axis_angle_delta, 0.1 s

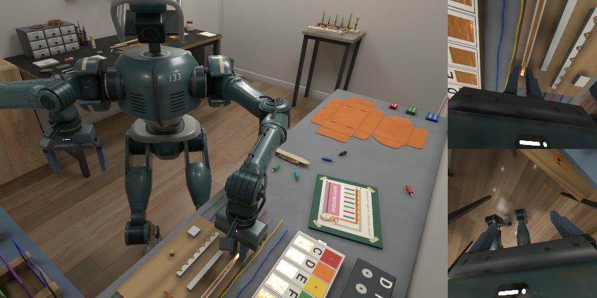R 363 -204 132, 0 0 -100, 0 -100 0, 110. L 610 192 32, 0 0 -100, -70 -71 0, 16. Base. Camera 1031 80 635, -81 13 -57, 14 99 3

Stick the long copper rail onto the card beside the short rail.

left position: 0.0 0.0 -0.3
